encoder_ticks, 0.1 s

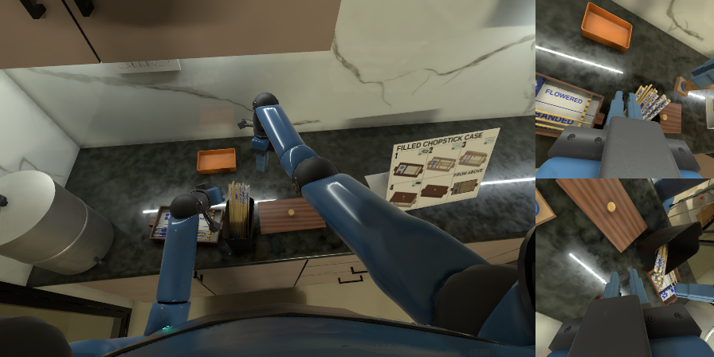R joints -15 51 36 10 -102 134, 613 -38 1029, -29 9 -95, -83 46 30, 20. L joints -8 -6 109 10 -64 12, 532 121 1002, 61 -24 -76, 0 -96 30, 10. Torso joints 833. Base. Head -6 57. Camera 99 -7 1745, 54 -5 -84, -10 -100 0
1880,2623,2462,2158,888,3572,20,1962,1985,3291,2160,1318,2187,10,833,0,0,2048,1983,2701

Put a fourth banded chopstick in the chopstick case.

1881,2623,2463,2158,888,3572,20,1928,1989,3296,2218,1360,2054,10,833,0,0,2048,1983,2701
